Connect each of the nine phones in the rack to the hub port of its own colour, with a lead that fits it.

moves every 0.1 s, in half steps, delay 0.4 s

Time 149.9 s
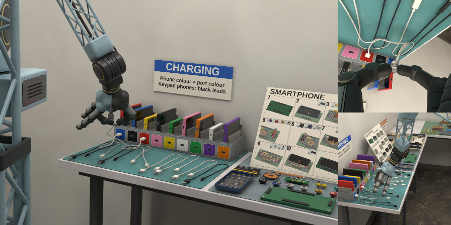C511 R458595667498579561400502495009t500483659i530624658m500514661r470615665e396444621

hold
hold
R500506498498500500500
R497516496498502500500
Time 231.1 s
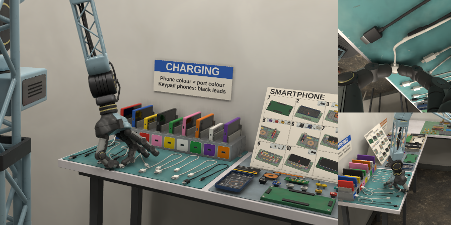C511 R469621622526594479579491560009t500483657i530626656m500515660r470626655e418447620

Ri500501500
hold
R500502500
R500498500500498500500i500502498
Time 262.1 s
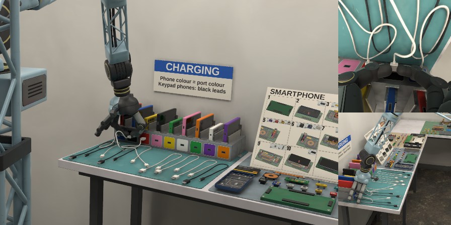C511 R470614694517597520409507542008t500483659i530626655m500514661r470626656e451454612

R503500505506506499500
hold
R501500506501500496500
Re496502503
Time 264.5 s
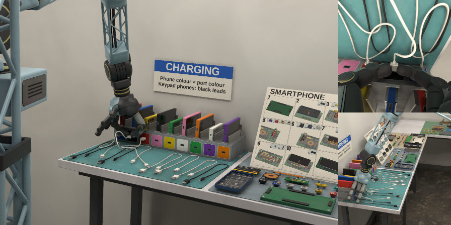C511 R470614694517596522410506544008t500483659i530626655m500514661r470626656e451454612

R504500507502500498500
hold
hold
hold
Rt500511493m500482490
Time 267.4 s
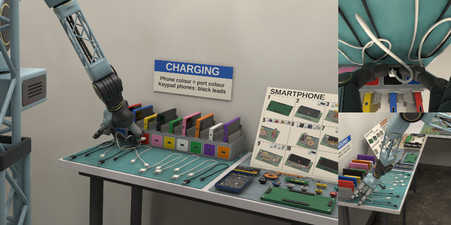C511 R468616691523579557411493546019t500477658i530625657m500519660r470625656e394465630

hold
R500500500
hold
Rt500503500m500497500
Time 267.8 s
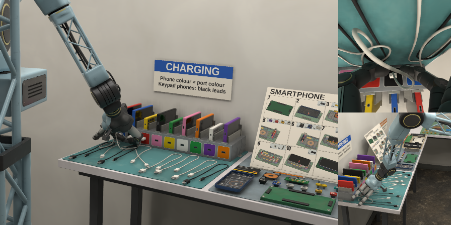C511 R468617690524575561411491545019t500477658i530625657m500519660r470625656e392468631

R502496502t500506500m500495500
R505492503t500505499m500495500
R505492503t500505500m500495500
R502494502t500504500m500495500
Rm500495500
Rt500504500m500495500
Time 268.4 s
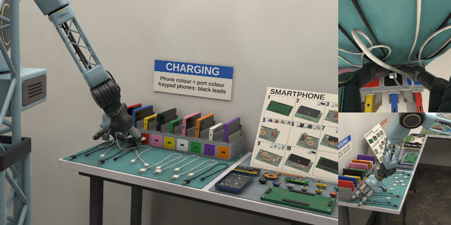C511 R468617690524576561411491545015t500480658i530625657m500518660r470625656e392467631

Rt500504499m500494499
Rt500505499m500494499
Rt500502498i500499501m500495497r500499501
Rt500505496i500496504m500491494r500496504
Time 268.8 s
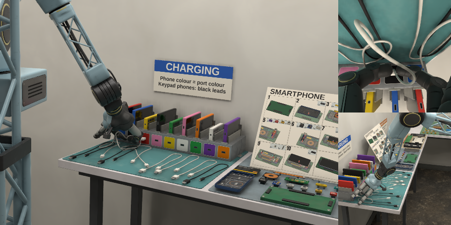C511 R469616691524576561411491545004t500485659i530625657m500512661r470625656e393466631

Rt500508495i500492507m500486492r500492507
Rt500509495i500491507m500486492r500491507
R498500502i500492507r500492507
R499502504i500492506r500492506
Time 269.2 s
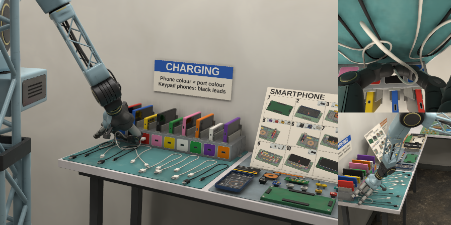C511 R468616691524575561411491545000t500486658i530624658m500509660r470624658e393466631

R499502506i500492505m500486492r500492505
R500502510t500509495i500492505m500485491r500492505
R503500514t500510494i500493504m500483490r500493504
R504500518i500492504r500492505
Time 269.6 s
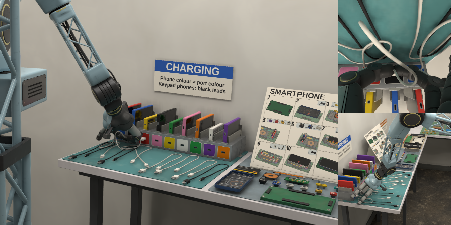C511 R468616691524576561411492545000t500487657i530614666m500508660r470614666e393466631

R506498519i500493504r500492504
R507498521i500493503m500484491
R507500523i500494503
R507500521r500496502
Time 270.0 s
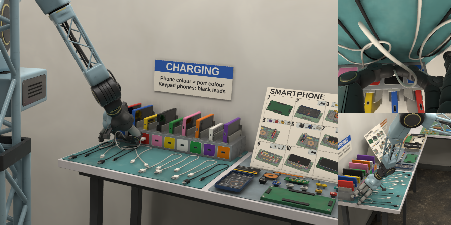C511 R468616692524576561411492546000t500488656i530604672m500508659r470604672e393467631

Ri500495502r500496502
R504498520502500500500
hold
hold
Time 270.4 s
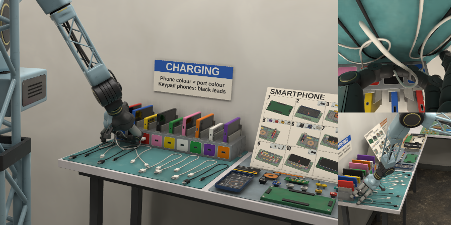C511 R469616693524576561411491546000t500488656i530600674m500507658r470598675e394467631

R503498516t500509496i500497502m500485492r500499500
R502498512t500503498i500506497m500493496r500506497
R502498510t500495501i500509495m500505500r500511494
R499500506t500491502i500515491m500512502r500522486
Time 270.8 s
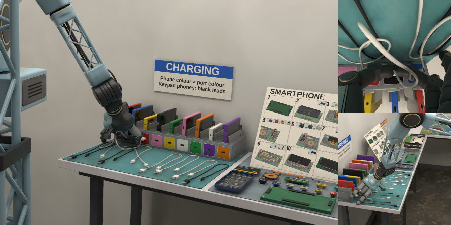C511 R469616693524575562412491546000t500488656i530599674m500507658r470597676e393467631

R499500504t500491502i500516489m500513502r500520486
R498500500t500492502i500515489m500510502r500515489
R497496495t500494501i500511491m500504500r500509493
R496492491t500495501i500507494m500503501r500505496
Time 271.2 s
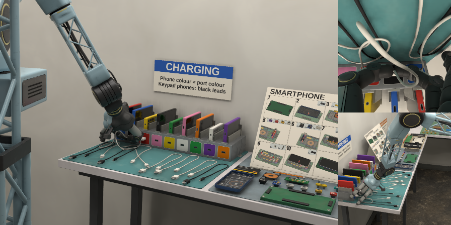C511 R469616693524575562412491546004t500484656i530608669m500512659r470608670e393467631

R495484485
R494480481t500500501m500499500
R494480481t500502500m500499500
R494484483t500503500
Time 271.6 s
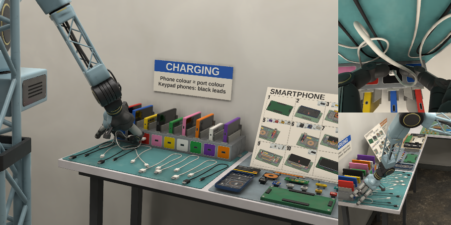C511 R468615692524575562411491546021t500476658i530623658m500520660r470624658e392466631

R496490491
hold
R500500500
hold
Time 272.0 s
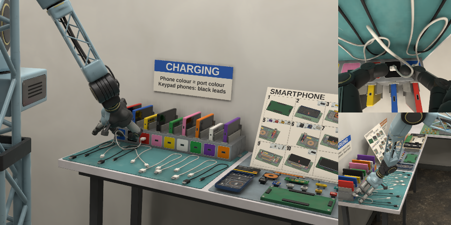C511 R467611688524575562411491546020t500477658i530624657m500520660r470624657e391462629

R500498498
R499486494
R499472488498498498500
R501462477492490493500
R505460466485480489500
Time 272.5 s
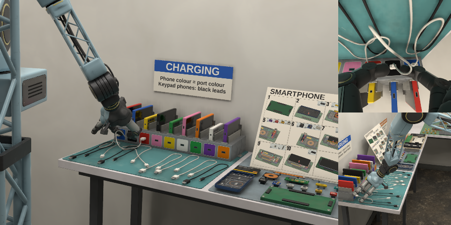C511 R467611688524575562411491546019t500478658i530624657m500520660r470625657e391461629

R509466457478468482500
R512472452471458478500
R514480450466450476500
R518484449466448476500
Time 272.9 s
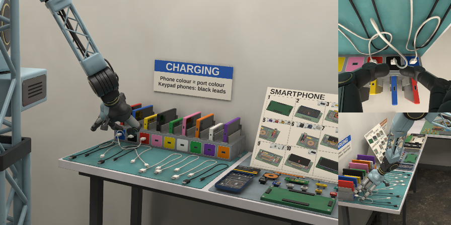C511 R466606685524576561410494543019t500478658i530624657m500520660r470625657e390456627

R520488449467446478500
R516492450467446480500
R518494449468444482500
R518496449468442484500e507494496
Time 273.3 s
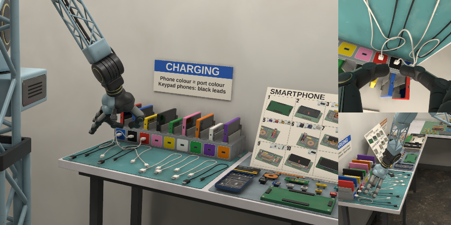C511 R469599673519585549402517508019t500478658i530624657m500520660r470625657e392446622

R520498449468442486500e504502501
R518500451471442490500e503506505
R520502451472440492500
R518504451472440494500
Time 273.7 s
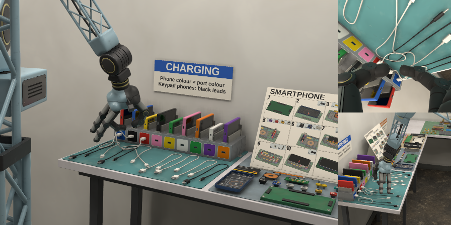C511 R472598662514593535411528463019t500478658i530624657m500520660r470625657e394443620

R518502451473440498500
R518502449473440500500
R520506451474440501500
R519506453475438505500
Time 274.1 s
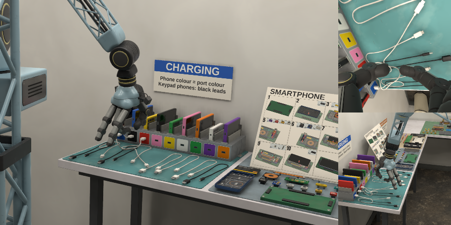C511 R476598651509598520440521423019t500478658i530624657m500520660r470625657e395444621

R517506454477438507500
R519508453477438509500
R516510452478438513500
R517510454479440515500
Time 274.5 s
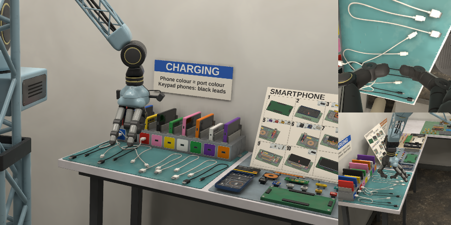C511 R480599640504600504481504402019t500478658i530624657m500520660r470625657e399448623

R517510455481440516500
R517514455482440520500
R516518458482440522500
R516520460483442524500
